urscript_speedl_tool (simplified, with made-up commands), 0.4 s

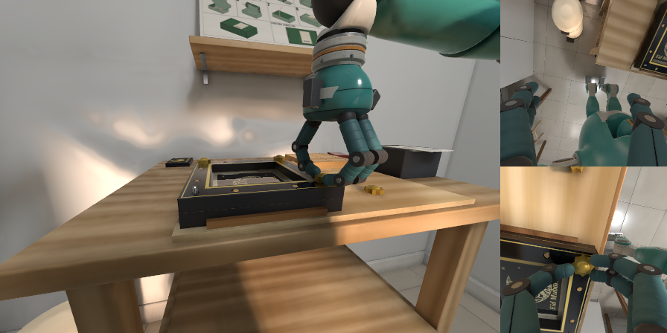R 110 76 233, 0 100 -1, 43 -1 -90, 19, tips 0 -21 129, 12 16 131, -12 15 131. L -278 -144 85, 0 100 0, 93 0 37, 126, tips 0 75 145, 12 -74 147, -12 -74 147. Base. Camera 926, 0 22 97, 100 0 0

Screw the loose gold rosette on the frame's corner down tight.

right: speedl(in_tool([-0.002, -0.001, 0.001, 0.00, -0.01, 2.15]), a=5)
right: rq_move(246)
right: set_thumb([0.000, 0.004, -0.001])
right: set_index([0.000, -0.003, -0.001])
right: set_middle([0.000, -0.003, -0.002])
left: speedl(in_tool([0.000, 0.000, 0.000, 0.00, 0.00, 0.00]), a=5)
left: rq_move(0)
left: set_thumb([0.000, 0.000, 0.000])
left: set_index([0.000, 0.000, 0.000])
left: set_middle([0.000, 0.000, 0.000])
set_base([0.000, 0.000, 0.000])
